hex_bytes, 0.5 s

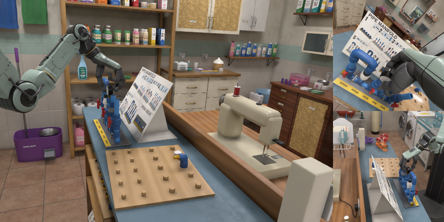R -235 283 1122, 3 100 2, 90 -3 43, 33, tips 19 29 149, 31 81 150, 8 81 150, -13 50 71. Camera 500, 2 32 95, 100 -6 0

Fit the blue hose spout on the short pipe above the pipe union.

8018027DC8008008005E580B7318018008DF8018018E08018017E4837
